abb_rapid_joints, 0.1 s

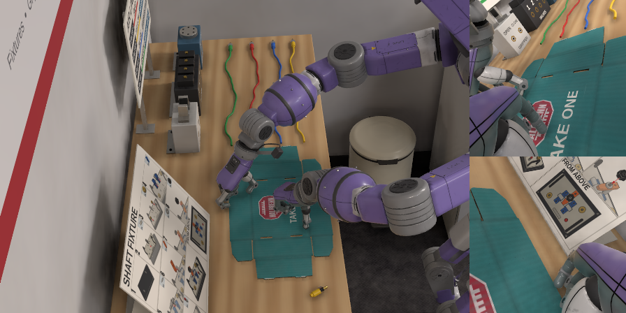R joints 101 11 -94 45 85 -48 3, 663 -38 3, -11 -7 -99, 84 53 -13, 35, tips 15 15 108, 15 85 109, 6 44 74, -10 40 66. L joints -64 147 61 96 74 -27 23, 531 42 16, 1 0 -100, -64 77 0, 49, tips 14 -2 124, 15 -89 124, 6 -43 75, -10 -41 66. Torso joints 457. Base. Camera 659 1388 1498, 0 -73 -68, -100 5 -6
T_ROB_R: MoveAbsJ [100.7,11.3,-94.1,44.8,84.7,-47.9,2.6], vmax, fine, tool0;
T_ROB_R: g_MoveTo 34.6;
T_ROB_R: Set_thumb [15.3,14.9,107.8];
T_ROB_R: Set_index [14.7,85.2,109.3];
T_ROB_R: Set_middle [6.0,43.6,74.1];
T_ROB_R: Set_ring [-10.2,40.2,66.1];
T_ROB_L: MoveAbsJ [-64.0,146.7,60.5,95.8,73.8,-26.6,23.5], vmax, fine, tool0;
T_ROB_L: g_MoveTo 49.4;
T_ROB_L: Set_thumb [14.4,-1.9,123.6];
T_ROB_L: Set_index [15.0,-89.1,124.0];
T_ROB_L: Set_middle [6.0,-43.4,74.7];
T_ROB_L: Set_ring [-9.9,-40.5,66.1];
Set_torso [457.4];
Set_base [0.0,0.0,0.0];

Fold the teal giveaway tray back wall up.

T_ROB_R: MoveAbsJ [100.6,11.0,-94.2,44.9,85.1,-48.9,2.0], vmax, fine, tool0;
T_ROB_R: g_MoveTo 19.6;
T_ROB_R: Set_thumb [15.2,14.7,107.9];
T_ROB_R: Set_index [15.7,73.7,109.3];
T_ROB_R: Set_middle [6.1,43.1,73.9];
T_ROB_R: Set_ring [-10.2,39.9,65.8];
T_ROB_L: MoveAbsJ [-66.0,146.8,60.0,94.8,71.6,-25.2,24.3], vmax, fine, tool0;
T_ROB_L: g_MoveTo 34.2;
T_ROB_L: Set_thumb [14.7,-15.6,123.6];
T_ROB_L: Set_index [15.2,-80.6,125.1];
T_ROB_L: Set_ring [-10.1,-40.2,66.2];
Set_torso [456.0];
Set_base [-0.1,0.0,0.0];
